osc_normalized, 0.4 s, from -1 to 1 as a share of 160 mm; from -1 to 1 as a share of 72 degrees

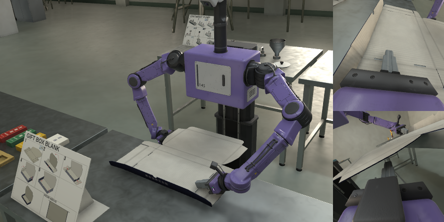R 203 -196 758, 32 94 14, 94 -29 -20, 0. L 502 154 819, 3 -90 -43, -100 -3 -1, 0. Base. Camera 1508 856 1776, -69 -58 -44, -61 79 -8

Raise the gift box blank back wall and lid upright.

[0.028, 0.002, 0.278, -0.030, 0.016, 0.000, 1.00, 0.000, 0.000, 0.000, 0.000, 0.000, 0.000, 1.00, 0.000, 0.000, 0.000]
